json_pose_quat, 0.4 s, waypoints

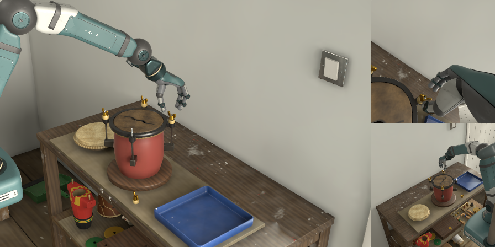R 641 -96 271, 0 0 -100, 98 -19 0, 36, tips 15 22 124, 24 72 125, 7 72 125. Base. Camera -290 -1314 1029, 56 68 -47, 78 -62 2
{"arm": {"position": [0.641, -0.096, 0.271], "rotation": [0.001, 0.770, 0.638, 0.000], "gripper": 0.036, "thumb": [0.015, 0.022, 0.124], "index": [0.024, 0.072, 0.125], "middle": [0.007, 0.072, 0.125]}, "base": [0.000, 0.000, 0.000]}

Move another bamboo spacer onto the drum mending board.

{"arm": {"position": [0.641, -0.096, 0.230], "rotation": [0.001, 0.770, 0.638, -0.001], "thumb": [0.015, 0.021, 0.124]}}
